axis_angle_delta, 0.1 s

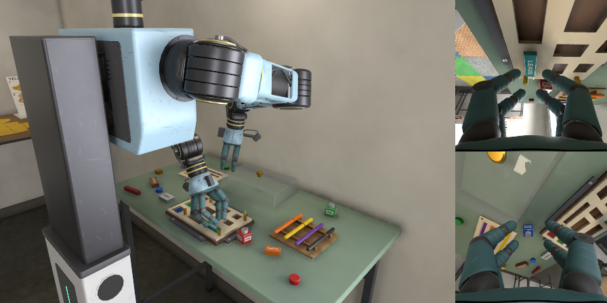R 432 80 123, -9 12 -99, -79 -61 0, 43, tips 19 -30 131, 19 30 131, -19 30 131, -19 -29 131. L 229 -61 52, -2 -52 -86, 100 -2 -2, 32, tips 18 24 131, 19 -23 131, -19 -16 129, -19 16 129. Base. Camera -318 -652 557, 67 66 -35, 70 -71 0

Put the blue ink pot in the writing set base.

right position: -0.9 1.4 -0.1; gripper: 4.3; thumb: 0.0 0.1 0.0; index: 0.0 0.0 0.0; middle: 0.0 0.0 0.0; ring: 0.0 0.0 0.0
left position: 0.6 3.7 2.1; rotation: 0.45 -0.17 -0.88 2.9; gripper: 4.0; thumb: 0.0 0.4 0.0; index: 0.0 -0.5 0.0; middle: 0.0 -1.0 0.2; ring: 0.0 1.0 0.1
base: 0.0 0.0 0.0
